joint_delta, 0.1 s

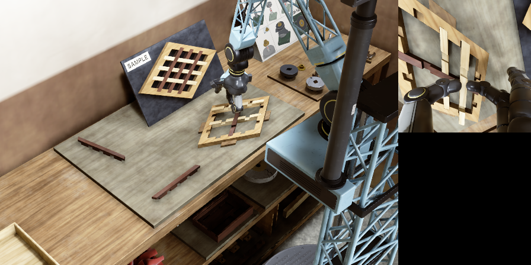R joints -7 35 -8 129 13 9 12, 586 -12 72, 13 -5 -99, 91 -39 14, 8, tips 0 -18 158, 30 101 174, 0 13 160, -30 95 176. Torso joints 602. Camera -730 1254 1450, 59 -49 -64, -64 -77 0

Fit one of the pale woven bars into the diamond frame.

R502507502500500492499492t500506497i500500500m500490495r500500500
